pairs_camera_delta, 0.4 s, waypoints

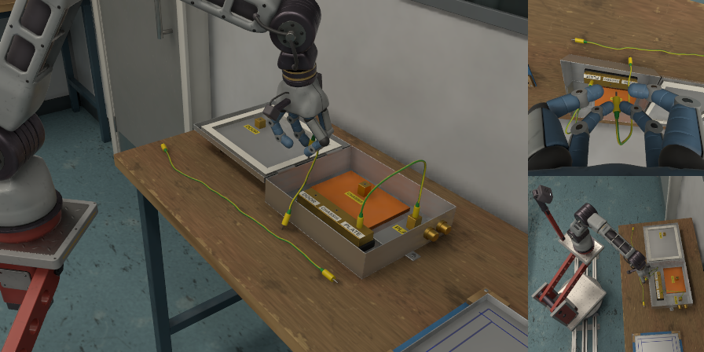R 78 -56 1078, 11 76 64, -74 -37 56, 30, tips 18 -23 130, 18 23 131, -18 12 147, -18 -11 147. Base. Camera 758, 2 -84 -54

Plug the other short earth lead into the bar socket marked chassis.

position x=+58 y=+39 z=+71 rotation rx=+7.8 ry=+12.3 rz=-2.2 grip=+1 thumb thumb_x=+0 thumb_y=+0 thumb_z=+0 index index_x=+0 index_y=-1 index_z=+1 middle middle_x=+0 middle_y=-18 middle_z=-8 ring ring_x=+0 ring_y=+19 ring_z=-8 | base forward=+0 left=+0 turn_left=+0.0
